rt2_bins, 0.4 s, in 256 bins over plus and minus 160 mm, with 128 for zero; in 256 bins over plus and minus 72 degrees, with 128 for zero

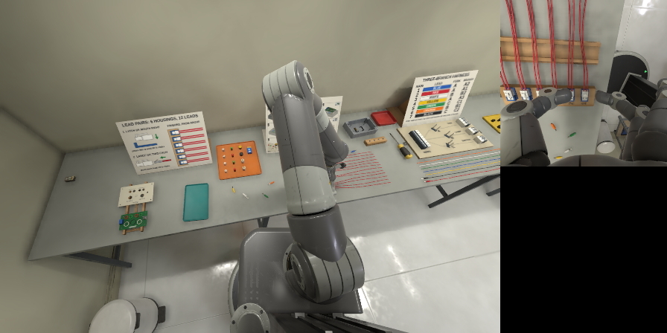R 456 -167 91, -5 -3 -100, -98 -19 5, 38, tips 0 -32 159, 30 125 157, 0 30 160, -30 116 164. Base. Camera 9 157 987, 53 0 -85, 1 -100 0

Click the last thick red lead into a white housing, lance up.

0 154 167 171 130 124 128 188 128 128 127 128 128 128 128 128 128 128 131 126 128 128 128
